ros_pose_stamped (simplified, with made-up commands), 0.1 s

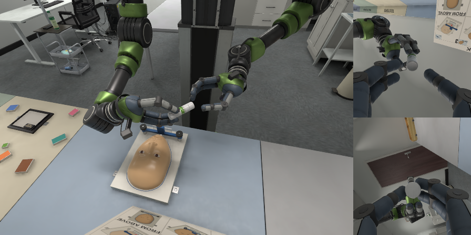R 427 5 1097, -22 97 -11, -17 -15 -97, 12, tips 0 -15 144, 12 13 146, -12 15 146. L 363 65 1102, 75 -66 -7, 64 75 -16, 36, tips 0 27 145, 12 -26 147, -12 -26 147. Base. Camera 736 121 1425, -65 -23 -72, -28 96 -5
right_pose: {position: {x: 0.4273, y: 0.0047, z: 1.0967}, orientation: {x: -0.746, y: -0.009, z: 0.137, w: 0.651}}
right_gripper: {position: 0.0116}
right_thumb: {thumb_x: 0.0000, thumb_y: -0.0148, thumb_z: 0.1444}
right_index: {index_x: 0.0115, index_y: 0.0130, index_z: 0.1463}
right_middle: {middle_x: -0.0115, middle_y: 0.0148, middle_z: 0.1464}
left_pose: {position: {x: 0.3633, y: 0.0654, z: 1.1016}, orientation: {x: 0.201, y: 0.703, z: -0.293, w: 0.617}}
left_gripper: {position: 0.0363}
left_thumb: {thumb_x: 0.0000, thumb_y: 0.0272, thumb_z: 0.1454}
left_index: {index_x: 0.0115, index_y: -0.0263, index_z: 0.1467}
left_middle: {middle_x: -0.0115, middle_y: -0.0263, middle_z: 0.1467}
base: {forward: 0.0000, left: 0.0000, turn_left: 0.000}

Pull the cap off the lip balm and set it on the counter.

right_pose: {position: {x: 0.4271, y: 0.0047, z: 1.0968}, orientation: {x: -0.746, y: -0.009, z: 0.136, w: 0.652}}
right_gripper: {position: 0.0003}
right_thumb: {thumb_x: 0.0000, thumb_y: 0.0064, thumb_z: 0.1344}
right_index: {index_x: 0.0115, index_y: -0.0052, index_z: 0.1378}
right_middle: {middle_x: -0.0115, middle_y: -0.0031, middle_z: 0.1384}
left_pose: {position: {x: 0.3667, y: 0.0630, z: 1.1011}, orientation: {x: 0.202, y: 0.700, z: -0.295, w: 0.618}}
left_thumb: {thumb_x: 0.0000, thumb_y: 0.0274, thumb_z: 0.1455}
left_index: {index_x: 0.0115, index_y: -0.0259, index_z: 0.1470}
left_middle: {middle_x: -0.0115, middle_y: -0.0265, middle_z: 0.1471}
base: {forward: 0.0001, left: 0.0000, turn_left: 0.000}
